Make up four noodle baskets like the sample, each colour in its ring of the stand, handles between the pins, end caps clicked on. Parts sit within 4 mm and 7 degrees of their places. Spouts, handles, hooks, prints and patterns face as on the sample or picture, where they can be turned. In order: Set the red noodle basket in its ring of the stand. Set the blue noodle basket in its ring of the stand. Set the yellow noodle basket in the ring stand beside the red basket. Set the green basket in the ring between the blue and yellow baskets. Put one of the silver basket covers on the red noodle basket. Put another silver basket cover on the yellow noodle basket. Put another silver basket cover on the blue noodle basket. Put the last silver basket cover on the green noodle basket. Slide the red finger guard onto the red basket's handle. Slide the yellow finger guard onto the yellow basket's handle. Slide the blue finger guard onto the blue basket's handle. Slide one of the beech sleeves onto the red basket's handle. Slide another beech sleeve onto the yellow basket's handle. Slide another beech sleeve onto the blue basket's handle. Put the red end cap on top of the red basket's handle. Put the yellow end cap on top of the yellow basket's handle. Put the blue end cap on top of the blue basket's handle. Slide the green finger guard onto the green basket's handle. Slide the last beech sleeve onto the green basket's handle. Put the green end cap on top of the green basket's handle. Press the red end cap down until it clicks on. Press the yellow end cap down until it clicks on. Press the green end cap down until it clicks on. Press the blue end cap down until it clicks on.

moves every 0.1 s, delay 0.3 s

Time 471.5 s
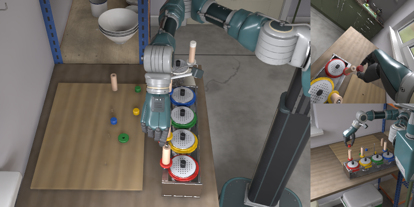C547 R505704409500600500494500400009t515530624i515563625m507545563r490543557l478542552e524659513

R499501498
hold
hold
hold
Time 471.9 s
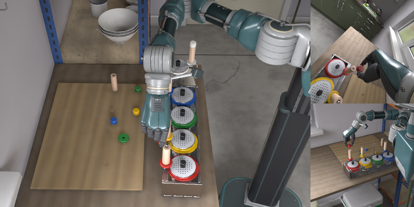C547 R505704409500600500495500400009t515530624i515563625m507545563r490543557l478542552e524659512

R506503498e499502498
R511507496e499504498
R511510497e500502500
R507509498
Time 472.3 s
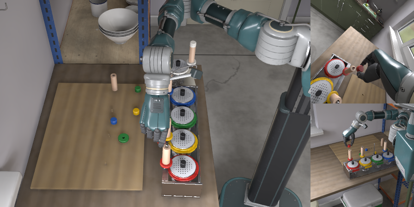C547 R505705409500600500494500400009t515530624i515563625m507545563r490543557l478542552e524659512

R503508500
R501506500t502508498
R501506500t503510497i501491497r500500499
Rt504511497i502489497l501500499
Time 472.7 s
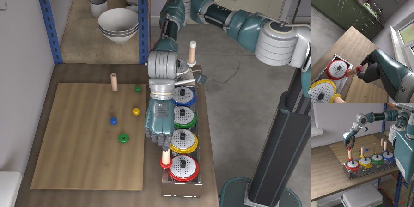C547 R508708408500600500494499400009t514530624i515563625m507545563r490543557l478542552e524659512

Rt504513496i502487496
Rt504514496i502486496
Rt504516495i502484495
hold
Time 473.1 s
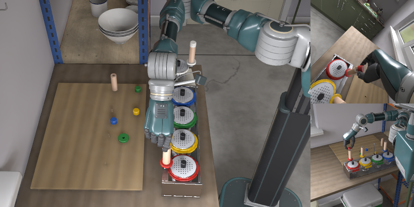C547 R508709408500600499494499400008t514531624i515563625m507545563r490543556l478542551e524659512

hold
R502497500
R501492500
R496490500
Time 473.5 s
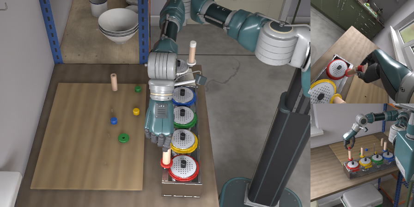C547 R508709408500600499494499400008t514531623i515563625m507545563r490543556l478542551e524659512

R492492500t503511497i502489497
R490495500t502506499i501494499
R492498500
Ri501493498
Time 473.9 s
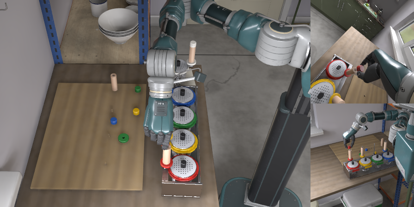C547 R506706408500600500494500400008t516531624i515563625m507545563r490543556l478542551e523659512

Rt500507498
hold
hold
hold
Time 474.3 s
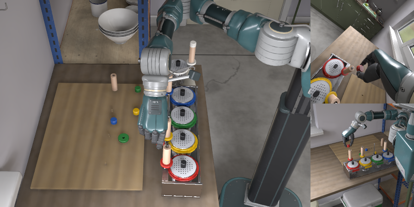C547 R504705408500600500494500400009t516530624i515563625m507545563r490543556l478542551e523659511

R503500500500500506500
R505500501499500512500e506501505
R507499502499500515500e508501508
R506499502498500514500e508500507
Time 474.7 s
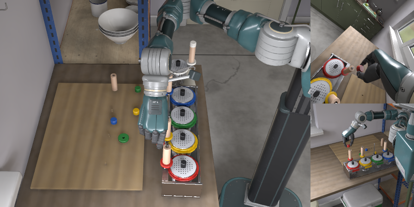C547 R504705408497600500494500400009t516530624i515563625m507545563r490543556l478542551e523658512

R505499501499500512500e506500506
R503500500499500509500
hold
hold
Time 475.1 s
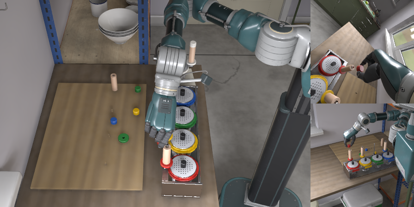C547 R505705409479598498495497400009t516530624i515563625m507545563r490543556l478542551e526659515

hold
hold
R502499500
hold
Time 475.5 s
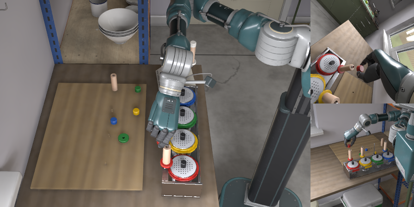C547 R505705409475597498495496400009t516530624i515563625m507545563r490543556l478542551e527659515

hold
hold
R507502499
R513504499
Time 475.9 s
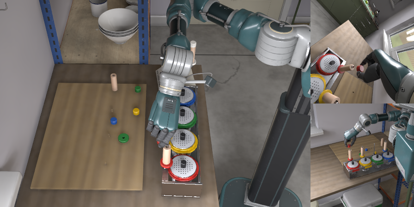C547 R505705409475597498495496400009t516530624i515563625m507545563r490543556l478542551e527659515

R514507499
R509508499
R504508500
R501506499
